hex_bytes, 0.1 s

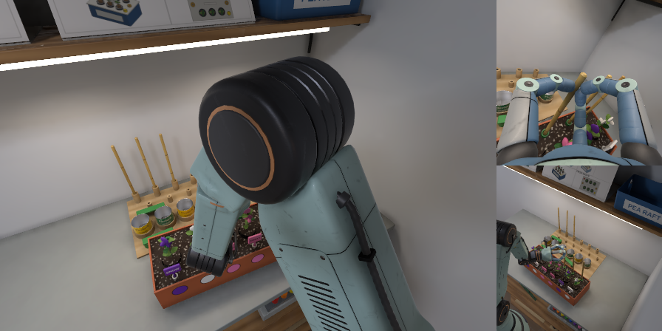R -20 440 500, 22 4 97, 97 3 -22, 6, tips 0 -16 132, 9 5 130, -5 5 132. Base. Camera 1574, 0 63 77, 100 0 0

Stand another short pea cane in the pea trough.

800800800800800800F8A8007DA80D80781A8077ED82080E800800800
